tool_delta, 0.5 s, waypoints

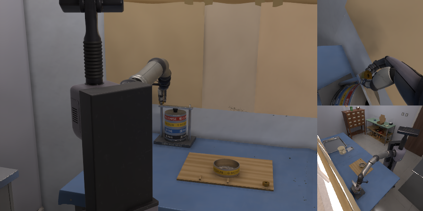R 12 569 2115, 0 100 0, -6 0 100, 22, tips 13 22 104, 18 56 106, 3 57 105, -11 50 102. Base. Camera 800, 0 27 96, 100 0 0

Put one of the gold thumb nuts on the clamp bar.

R501501500500500546485t500507498i499494498m501497499r500500500 B500500500
